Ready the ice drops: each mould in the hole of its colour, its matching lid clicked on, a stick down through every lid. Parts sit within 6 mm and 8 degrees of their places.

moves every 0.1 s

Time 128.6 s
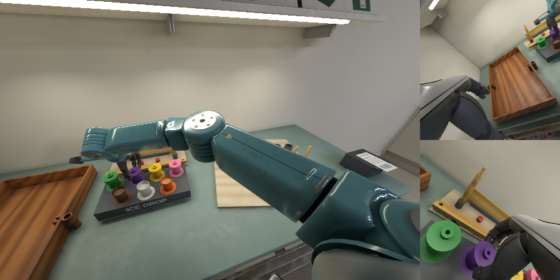C533 R425602349502600497495503600046t515513624i525575625m506574625e497543318 L379548224500600500562500421096t515512623i521394624m504394625e391544147 E462533

Rt500498500i500503500m500503500
Rt500493500i500509500m500510500
Rm500510500
Rt500497500i499506500
hold
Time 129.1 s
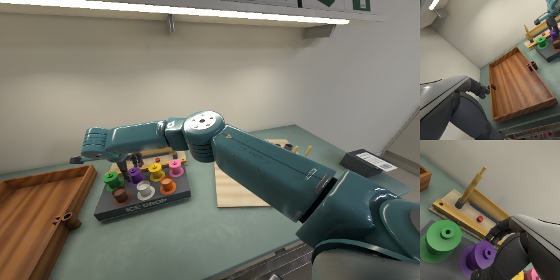C533 R425602349502600497495503600062t515507624i524584625m506585625e497543318 L379548224500600500562500421096t515512623i521394624m504394625e391544147 E462533

R501492500i500502500
R502478500i500501500m500501500
R511470502i500501500
R526471506500499500500
R540478509
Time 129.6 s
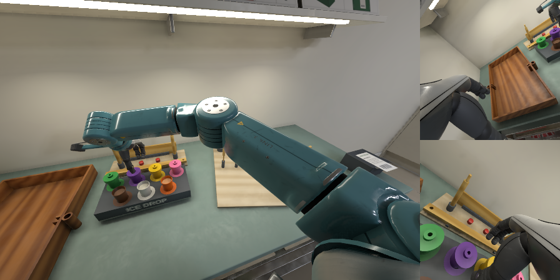C533 R430592350502600497495503600063t515508624i524586625m506586625e504536323 L379548224500600500562500421096t515512623i521394624m504394625e391544147 E462533

R549488511500498500500
R552496511500497500500
R554501511499496499500
R555504511499496499500
R555506512500496500500
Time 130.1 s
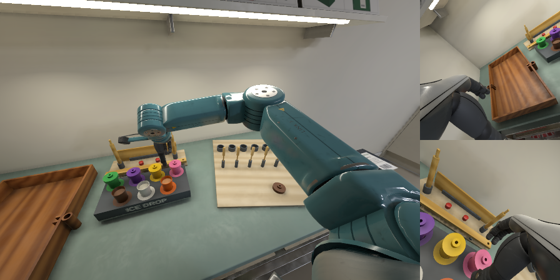C533 R460589356502600498488502599063t515508624i524586625m506586625e532532335 L379548224500600500562500421096t515512623i521394624m504394625e391544147 E462533

R554507511500496500500
R554507509500495500500
R554507506500495500500
R555507505500495500500e558504493
R554506503500495500500
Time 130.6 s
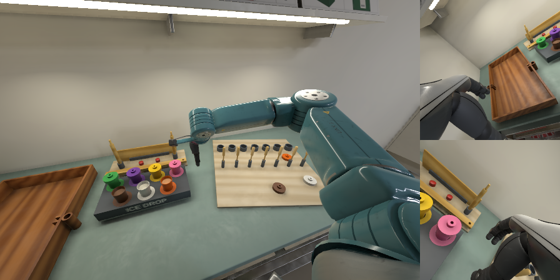C533 R489593361501600499479501598063t515508624i524586625m506586625e564535336 L379548224500600500562500421096t515512623i521394624m504394625e391544147 E462533

R554506501499495500500
R554507499500495500500
R555507496500495500500
R555507494500495500500
R554507492500495500500
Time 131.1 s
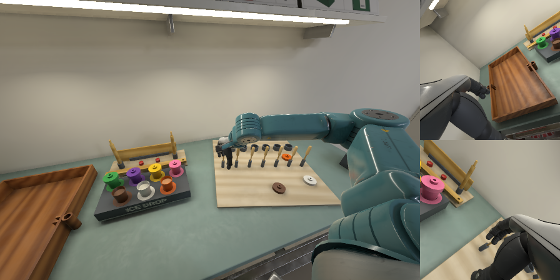C533 R518597359500600499470501595063t515508624i524586625m506586625e595542323 L379548224500600500562500421096t515512623i521394624m504394625e391544147 E462533

R553507491500495500500
R553507489500495500500
R553507487500496500500e537520445
R553508486500496500500e532519442
R552509486500496500500e526517440
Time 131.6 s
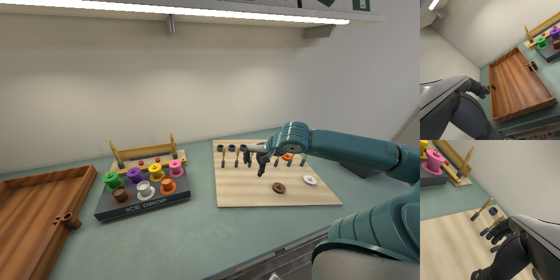C533 R543600353500600500463500593063t515508624i524586625m506586625e617552296 L379548224500600500562500421096t515512623i521394624m504394625e391544147 E462533

R553512486500496499500e519512440
R551516487500497500500e513507444
R548520488500498500500e508505450
R539524490e505496463
R526526494500499500500e503488481
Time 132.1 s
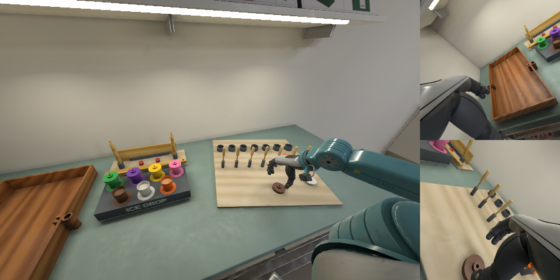C533 R570611346500600500458499591063t515508624i524586625m506586625e624555268 L379548224500600500562500421096t515512623i521394624m504394625e391544147 E462533

R513521497e502485495
R505510499
hold
hold
R500507500499500499500t500502500i500497500m500497500e500495506
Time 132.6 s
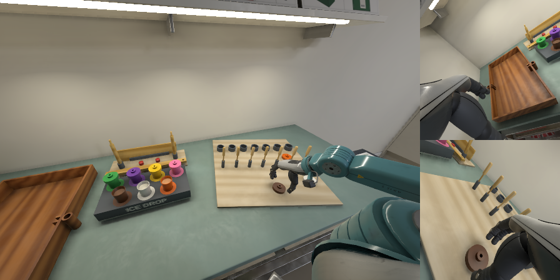C533 R572615346500600500458500591063t515508624i524586625m506586625e624552266 L379548224500600500562500421096t515512623i521394624m504394625e391544147 E462533

R499514501t500505500i500495500m500495500e501491509
R500515501i500495500e500492509
R500512500t500504500i500495500m500495500e500494506
R500508500t500504500i500495500m500495500e500494505
R500504500t500504500i500495500m500495500e500496503
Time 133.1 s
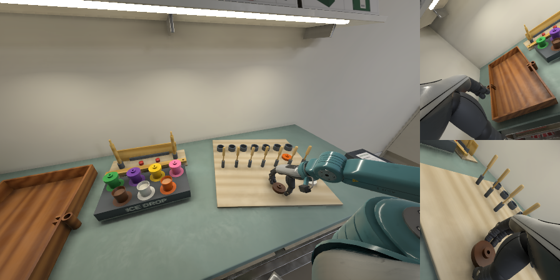C533 R572621346500600500458500591049t515514624i524578625m506578625e624548271 L379548224500600500562500421096t515512623i521394624m504394625e391544147 E462533

Rt500504500i500495500m500495500e500498501
R500501499500500500500t500504500i500495500m500495500
Rt500499500i500495500m500501500
Rt501504500i500499500m500499500
Rt501508499i500498499m500498499
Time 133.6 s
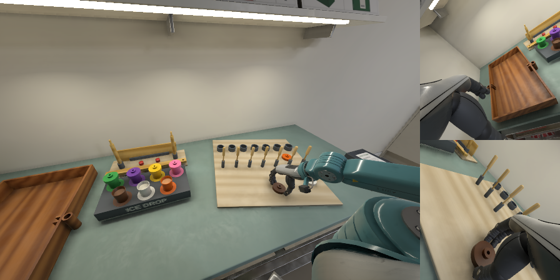C533 R572621346500600500458500591046t515514625i524575626m506575625e624547271 L379548224500600500562500421096t515512623i521394624m504394625e391544147 E462533

Rt501513498i499497499m500495499
Rt501511498i499496499
Rt501511499i499494500m500494499
hold
hold
Rm500495499
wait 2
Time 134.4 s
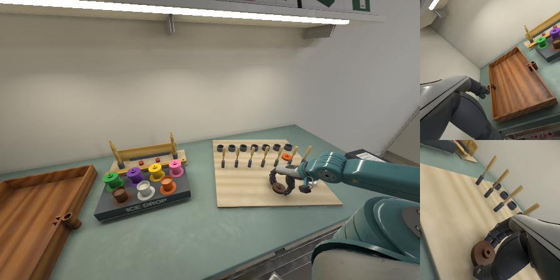C533 R572621346500600500458500591044t515516624i524575626m506575625e624547271 L379548224500600500562500421096t515512623i521394624m504394625e391544147 E462533

R499487500
R495472501
R484462502
R471460503
R459466504e497503526
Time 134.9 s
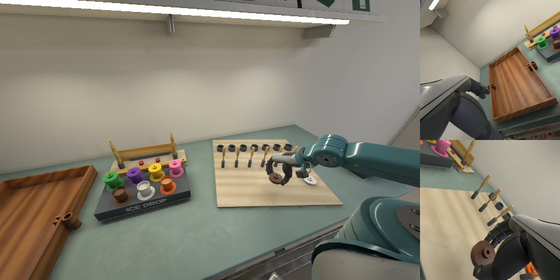C533 R565607347500600500458500591044t515516625i524575626m506575625e624544273 L379548224500600500562500421096t515512623i521394624m504394625e391544147 E462533

R452475505e492507540
R448483506
R446488506
R445492506
R444495506
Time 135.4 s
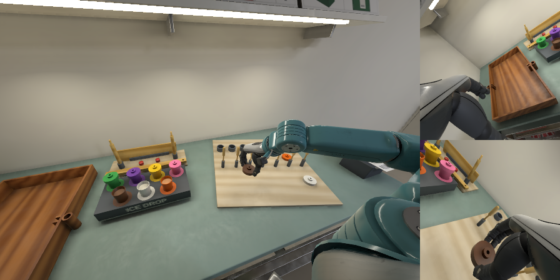C533 R535597350500600500458501591044t515516625i524575626m506575625e616546299 L379548224500600500562500421096t515512623i521394624m504394625e391544147 E462533

R444497505
R444497503
R444497501
R444497500
R444497497e447496536
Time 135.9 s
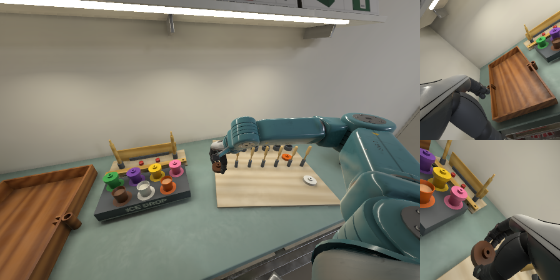C533 R505596351500600499458501591044t515516625i524575626m506575625e592546325 L379548224500600500562500421096t515512623i521394624m504394625e391544147 E462533

R444497495
R445496493
R445497491
R446497489
R446497487
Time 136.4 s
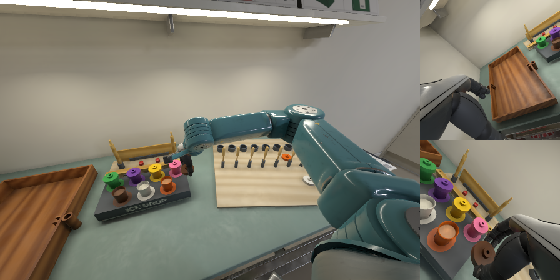C533 R476594346501600499458501591044t515516625i524575626m506575625e562545338 L379548224500600500562500421096t515512623i521394624m504394625e391544147 E462533

R446497485e444496505
R447497484e444495500
R447497483
R447497481
R448499481
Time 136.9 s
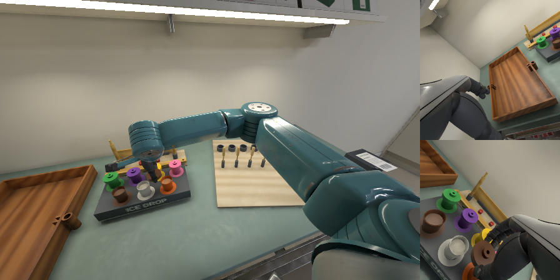C533 R447593337501600499458501591044t515516625i524575626m506575625e531543336 L379548224500600500562500421096t515512623i521394624m504394625e391544147 E462533

R448500481
R449501481
R451503482
R461507486
R473510491
